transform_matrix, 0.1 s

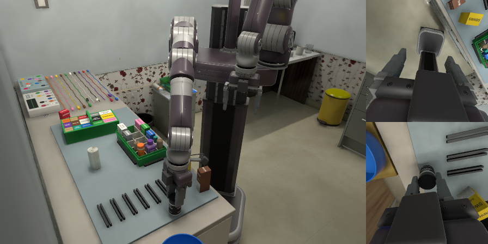R 601 -52 76, 5 -5 -100, -64 -77 0, 40. L 336 101 298, 0 0 -100, 0 -100 0, 94. Base. Camera 1185 134 718, -83 -24 -50, -28 96 2
right matrix: 0.767 -0.639 0.053 0.601 -0.638 -0.769 -0.046 -0.052 0.070 0.001 -0.998 0.076; gripper: 0.040
left matrix: 1.000 0.000 -0.002 0.336 0.000 -1.000 0.001 0.101 -0.002 -0.001 -1.000 0.298; gripper: 0.094
base: 0.000 0.000 0.000

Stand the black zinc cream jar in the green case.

right matrix: 0.767 -0.639 0.053 0.600 -0.638 -0.769 -0.046 -0.053 0.070 0.002 -0.998 0.098; gripper: 0.039
left matrix: 1.000 0.000 -0.001 0.336 0.000 -1.000 0.002 0.101 -0.001 -0.002 -1.000 0.299
